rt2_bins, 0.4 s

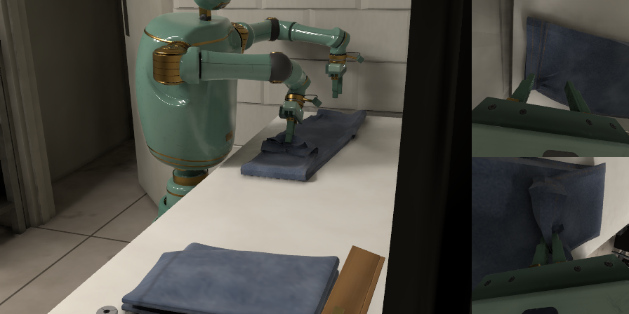R 344 66 54, 1 -54 -84, 1 -84 54, 9. L 410 498 117, 0 0 -100, 0 -100 0, 60. Base. Camera 923 -1831 700, -36 87 -33, 93 37 -4

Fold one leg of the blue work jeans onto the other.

0 128 132 129 139 127 126 142 128 128 128 128 128 128 115 128 128 128
